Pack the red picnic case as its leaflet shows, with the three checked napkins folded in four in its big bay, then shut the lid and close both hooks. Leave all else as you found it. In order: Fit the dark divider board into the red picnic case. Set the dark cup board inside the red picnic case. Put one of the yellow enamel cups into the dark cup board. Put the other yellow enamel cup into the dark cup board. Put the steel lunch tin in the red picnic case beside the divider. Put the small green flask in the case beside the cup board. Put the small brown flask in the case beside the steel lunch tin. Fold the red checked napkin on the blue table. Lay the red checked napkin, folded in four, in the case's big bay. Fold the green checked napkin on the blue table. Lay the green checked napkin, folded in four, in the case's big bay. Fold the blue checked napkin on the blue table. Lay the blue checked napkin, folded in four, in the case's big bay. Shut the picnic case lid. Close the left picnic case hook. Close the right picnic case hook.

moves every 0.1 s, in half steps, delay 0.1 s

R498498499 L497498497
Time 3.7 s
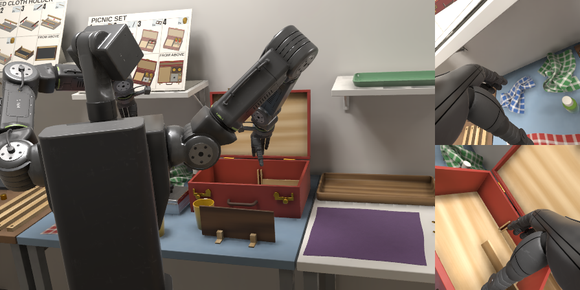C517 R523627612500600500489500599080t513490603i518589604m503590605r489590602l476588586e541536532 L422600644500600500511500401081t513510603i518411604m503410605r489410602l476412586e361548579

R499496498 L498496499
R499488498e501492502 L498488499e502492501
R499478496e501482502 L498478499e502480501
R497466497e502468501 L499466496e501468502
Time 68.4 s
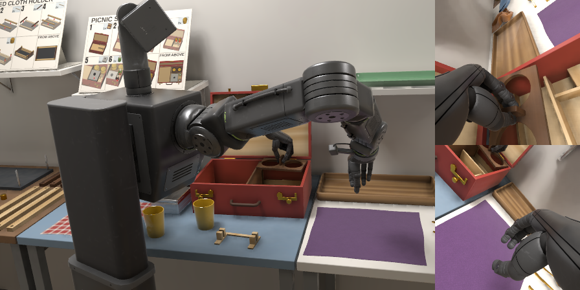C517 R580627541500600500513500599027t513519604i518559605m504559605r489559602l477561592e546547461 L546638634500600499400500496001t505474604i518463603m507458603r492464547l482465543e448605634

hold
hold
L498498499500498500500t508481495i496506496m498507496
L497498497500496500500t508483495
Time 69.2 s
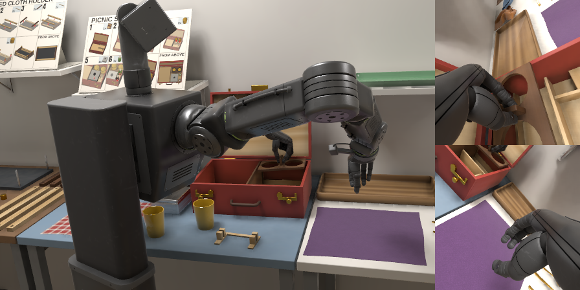C517 R580627541500600500513500599027t513519604i518559605m504559605r489559602l477561592e546547461 L545638634501600498400501490002t507475605i516462603m506459603r492464547l482465543e447605634

Lt506485496m498506497
Li500504498m498505497
hold
Lt504486496
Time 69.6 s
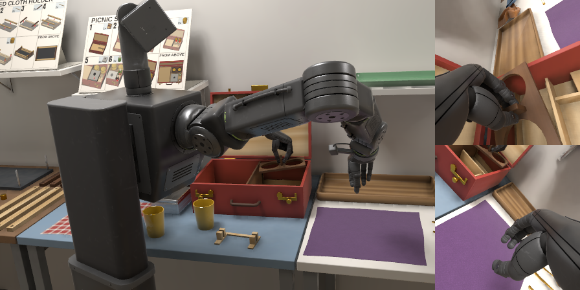C517 R580627541500600500513500599027t513519604i518559605m504559605r489559602l477561592e546547461 L545638634501600498401501488003t508475605i519461603m505458603r492464547l482465543e447606634

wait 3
L498500499501504502500
L498500499503508503500
L498500499504512505500
L498502499506516507500
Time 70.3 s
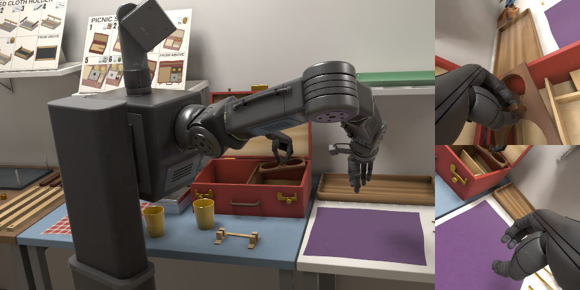C517 R580627541500600500513500599027t513519604i518559605m504559605r489559602l477561592e546547461 L545638634500600498400500491003t508475605i519461603m505458603r492464547l482465543e448605634

L498502499507518509500
L498502499507520509500
L498500499505518509500t503486496
L498500499504514507500
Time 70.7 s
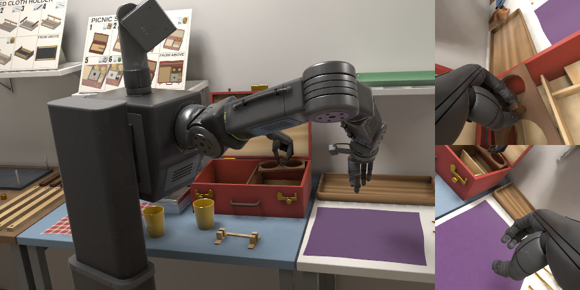C517 R580627541500600500513500599027t513519604i518559605m504559605r489559602l477561592e546547461 L545639634496600502400496500003t508475605i519461603m505458603r492464547l482465543e450603633

L498500499503510503500
L498500499502506501500
hold
hold
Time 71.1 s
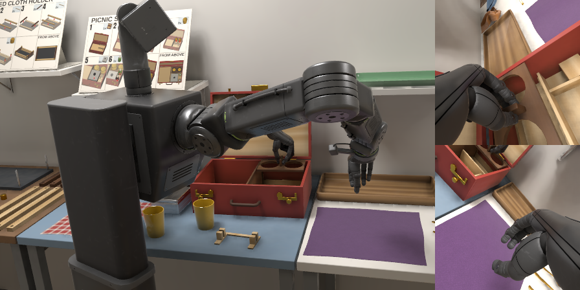C517 R580627541500600500513500599027t513519604i518559605m504559605r489559602l477561592e546547461 L545639634494600503400494505003t508475605i519461603m505458603r492464547l482465543e451603633

hold
L496502501
L496504501
L498512501
L498516501
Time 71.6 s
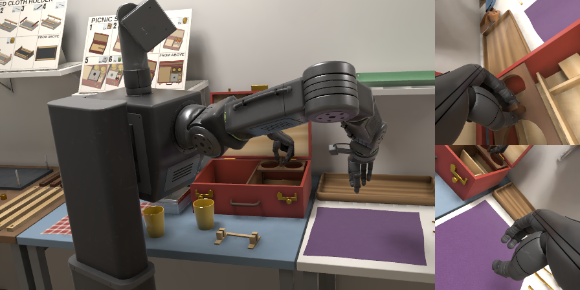C517 R580627541500600500513500599027t513519604i518559605m504559605r489559602l477561592e546547461 L545639634494600504400493505003t508475605i519461603m505458603r492464547l482465543e451603633

L501524502t503486496m500505498
L501528504
L502530506
L502530506
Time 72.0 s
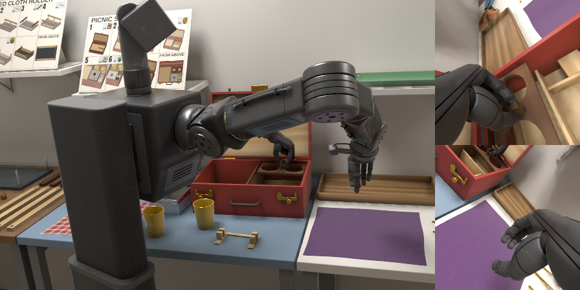C517 R580627541500600500513500599027t513519604i518559605m504559605r489559602l477561592e546547461 L546643634494600504400493505003t507475605i519461603m506457604r492464547l482465543e451605632

L501530504
L499530502
L498530501
L498526501
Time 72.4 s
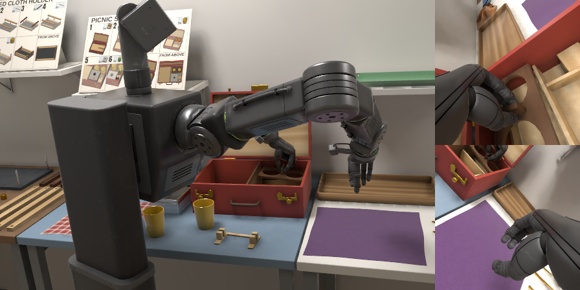C517 R580627541500600500513500599027t513519604i518559605m504559605r489559602l477561592e546547461 L546649635494600504400493505003t507474605i519461603m506457604r492464547l482465543e451606631

L498520501
L498514501
hold
hold
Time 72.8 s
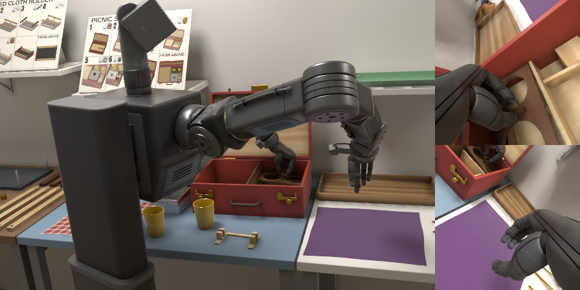C517 R580627541500600500513500599027t513519604i518559605m504559605r489559602l477561592e546547461 L546652635494600504400493505003t507474605i519461603m506457604r492464547l482465543e452607630

hold
hold
L496498499
L496500499499500498500
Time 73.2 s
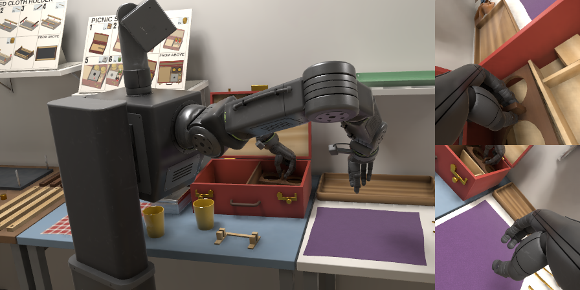C517 R580627541500600500513500599027t513519604i518559605m504559605r489559602l477561592e546547461 L546652635494600504400493505003t507474605i519461603m506457604r492464547l482465543e452608630

L496502499497498497500
L496504501496498495500
L494506502496498495500
L494508502496498495500
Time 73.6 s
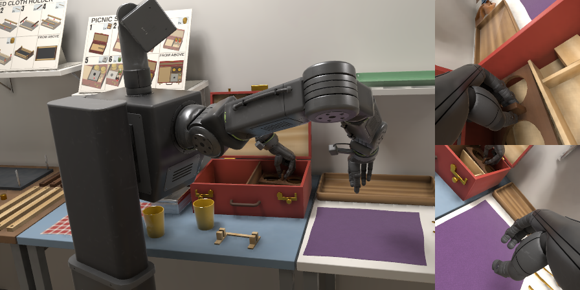C517 R580627541500600500513500599027t513519604i518559605m504559605r489559602l477561592e546547461 L546653635495600502400495505003t507474605i519461603m506457604r492464547l482465543e451609630

L494508500
L496510499499498496500
L498510499
L498510499
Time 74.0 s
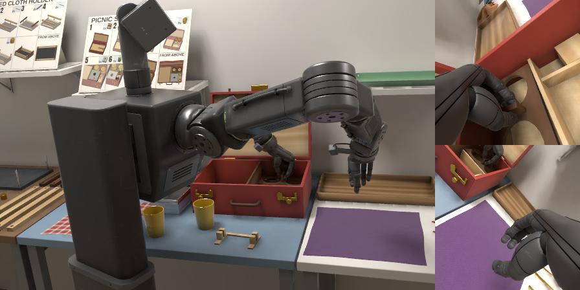C517 R580627541500600500513500599027t513519604i518559605m504559605r489559602l477561592e546547461 L546654635497600501400497504003t507474605i519461603m506457604r492464547l482465543e450610630

hold
hold
L498500499
hold
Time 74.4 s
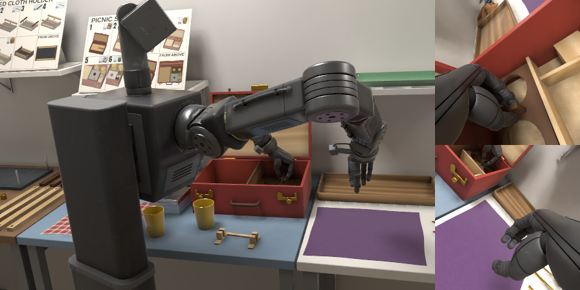C517 R580627541500600500513500599027t513519604i518559605m504559605r489559602l477561592e546547461 L546655635498600501400498503003t507474605i519461603m506457604r492464547l482465543e449610630

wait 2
Lt503490498i499503499m499505498
Lt501497499i500501499m500502499
Lt500501500i500499500m500499500
Lt500501500m500498500
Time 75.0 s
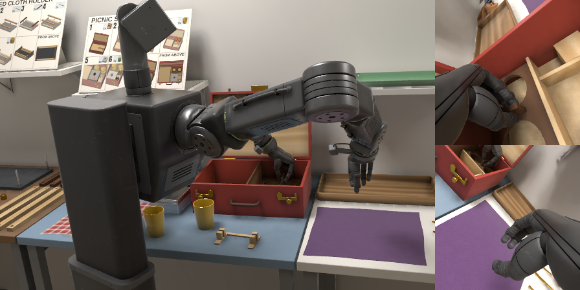C517 R580627541500600500513500599027t513519604i518559605m504559605r489559602l477561592e546547461 L546655635498600501400498503006t507477605i519460603m506456604r492464547l482465543e450610630

Lt500501500i500498500m500497500
Lt500502500i500497500m500497500
Lt501504499i501492500m500493500r500501501l500501501
Lt503505500i501486502m500489501r500501504
Lt504502500i501487502m500490501r500501503l500501504
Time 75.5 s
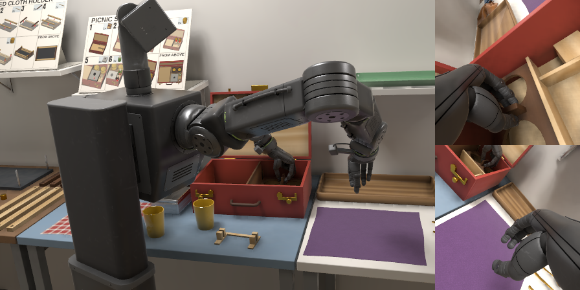C517 R580627541500600500513500599027t513519604i518559605m504559605r489559602l477561592e546547461 L546655635498600501400498503014t508479604i520454603m506451604r492465548l482465543e450610630

Lt504499500r500501506l500501503
Lm499497501l501502503
Li500498500r500501504l501501503
Lr500500502
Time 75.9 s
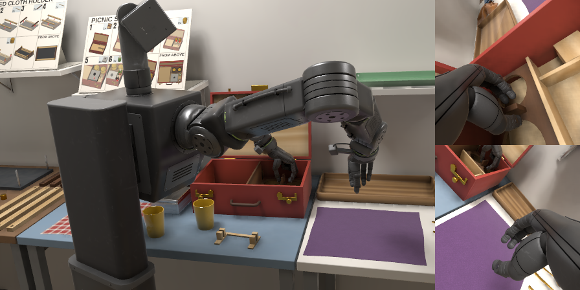C517 R580627541500600500513500599027t513519604i518559605m504559605r489559602l477561592e546547461 L546655635498600501400498503024t512479604i520444605m506443605r492466554l482467547e450610630

hold
Ll500500501
Ll500500501
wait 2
R498496499 L496496501
R498486499e502492499 L496488501e503484503
R498474499e502478501 L496474501e503470503
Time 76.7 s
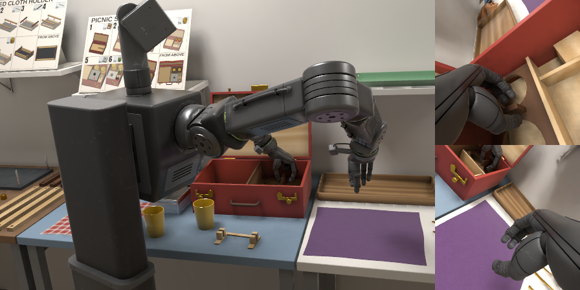C517 R580626541500600500513500599027t513519604i518559605m504559605r489559602l477561592e546547461 L546655635498600501400498503024t512479604i520443605m505442606r492466555l482467550e449610630

R496458499e502462501 L498458499e502454501
R496444499e502450501 L498444499e504444499
R496430499e500440500 L498430499e502436501
R498426499e500438500 L498428499e502436501
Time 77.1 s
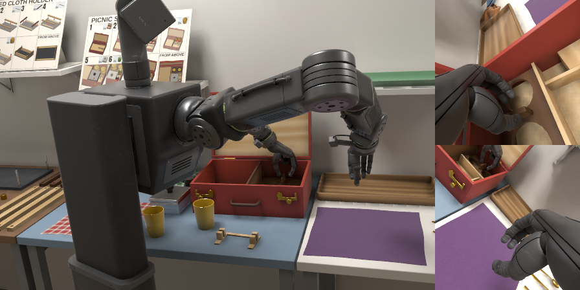C517 R580619541500600500513500599027t513519604i518559605m504559605r489559602l477561592e546540461 L546648635498600501400498503024t512479604i520443605m505442606r492466555l482467550e449602630

R498430501e500440500 L496432499e502438501
R498436501e502444501 L496436499e504440499
R498438501e502444501 L498438499e504440499
R498440499e502444501 L498438499e504440499
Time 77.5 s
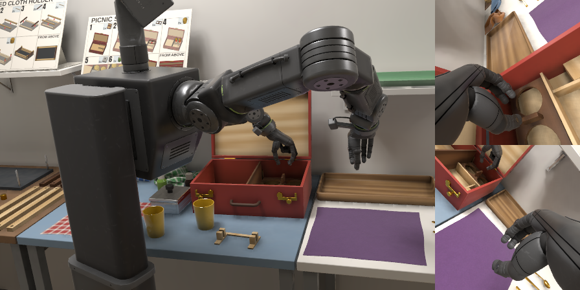C517 R580609541500600500513500599027t513519604i518559605m504559605r489559602l477561592e546530461 L546638635498600501400498503024t512479604i520443605m505442606r492466555l482467550e449593631

R496440499e502444501 L498438499e504440499
R496440499e502444501 L496440499e504440499
R496440499e502444501 L496440501e503440497
R496438499e502444501 L496440501e503440497
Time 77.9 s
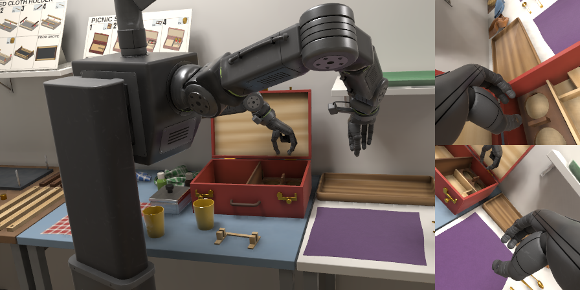C517 R580600541500600500513500599027t513519604i518559605m504559605r489559602l477561592e546521461 L546628635498600501400498504024t512479604i520443605m505442606r492466555l482467550e449584631

R498436499e502442501 L498438501e503438497
R498438501e502442501 L498438499e504438499
R498440501e502444501 L498440499e504440499
R496444499e504448501 L498444499e503444497
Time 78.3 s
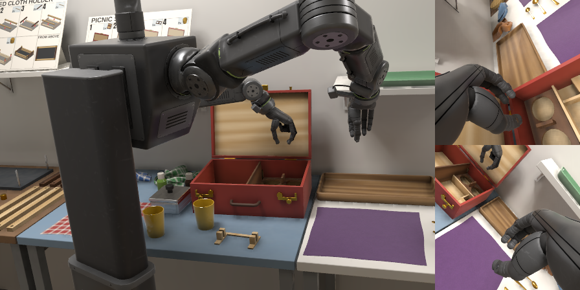C517 R580590541500600500513500599027t513519604i518559605m504559605r489559602l477561592e546512461 L546619635498600501400498503024t512479604i520443605m505442606r492466555l482467550e449575631

R496454499e507450502 L496454499e505446495
R496466499e507464502 L496466499e505460495
hold
hold
